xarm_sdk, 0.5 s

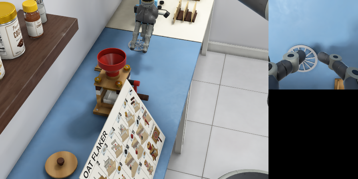R 738 -306 96, -1 -4 -100, 0 100 -4, 22, tips 0 -27 175, 30 119 162, 0 18 177, -30 120 161. Base. Camera 236 1090 1098, 28 -68 -67, -93 -38 -1
arm.set_servo_cartesian([738.2, -306.2, 96.0, -177.9, -0.4, 179.8])
arm.set_gripper_position(121)
arm.move_thumb(0.0, -26.6, 175.1)
arm.move_index(30.3, 119.3, 161.7)
arm.move_middle(0.0, 18.3, 176.6)
arm.move_ring(-30.3, 120.3, 160.9)
base.move(0.0, 0.0, 0.0)

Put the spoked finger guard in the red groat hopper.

arm.set_servo_cartesian([725.7, -343.2, 70.7, -180.0, -0.3, 185.5])
arm.set_gripper_position(143)
arm.move_thumb(0.0, -25.6, 176.1)
arm.move_index(30.3, 125.3, 157.0)
arm.move_middle(0.0, 23.3, 178.6)
arm.move_ring(-30.3, 125.1, 157.2)
base.move(-0.1, 0.0, 0.0)
